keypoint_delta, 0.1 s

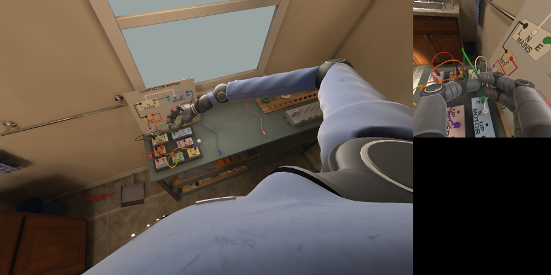R -219 706 529, -82 57 -7, -11 -4 99, 0, tips 0 -14 160, 15 1 159, -15 10 160. Base. Head -19 58. Camera 1733, 0 85 52, 100 0 0

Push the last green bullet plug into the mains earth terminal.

R464528500483469500484471500t500517489i500491494m500486493 B500500500
